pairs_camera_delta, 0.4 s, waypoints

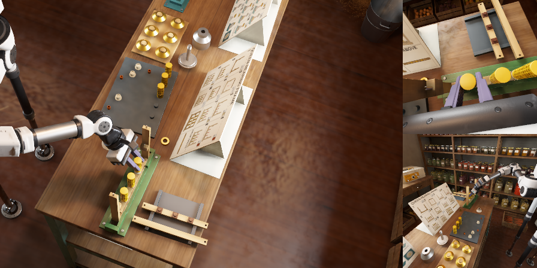R -209 98 1628, 44 59 68, -33 81 -49, 24. Base. Camera 2404, 12 -48 -87

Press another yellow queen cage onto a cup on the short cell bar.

position x=-3 y=+10 z=+18 rotation rx=+0.0 ry=+0.0 rz=-0.1 grip=-9 | base forward=+0 left=+0 turn_left=+0.0
